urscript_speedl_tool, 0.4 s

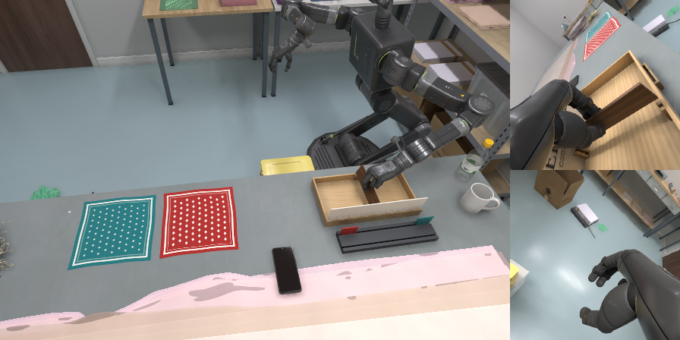R 126 883 1339, 0 100 0, -98 0 -21, 40, tips 15 19 124, 24 74 125, 6 75 125, -10 40 66, -21 39 59. L 442 1007 748, -25 95 -18, 93 29 22, 0, tips 15 -39 125, 24 -52 126, 7 -54 124, -10 -43 56, -22 -42 51. Base. Camera 1081, 0 77 64, 100 -1 0

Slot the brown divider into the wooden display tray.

speedl(in_tool([0.000, 0.000, 0.000, 0.00, 0.00, 0.00]), a=5) # right
rq_move(147) # right
set_thumb([0.000, 0.000, 0.000]) # right
set_index([0.000, 0.000, 0.000]) # right
set_middle([0.000, 0.000, 0.000]) # right
set_ring([0.000, 0.000, 0.000]) # right
set_little([0.000, 0.000, 0.000]) # right
speedl(in_tool([-0.001, 0.008, 0.001, -0.02, 0.00, -0.04]), a=5) # left
rq_move(255) # left
set_thumb([0.000, 0.000, 0.000]) # left
set_index([0.000, 0.000, 0.000]) # left
set_middle([0.000, 0.000, 0.000]) # left
set_ring([0.000, 0.000, 0.000]) # left
set_little([0.000, 0.000, 0.000]) # left
set_base([0.000, 0.000, 0.000])
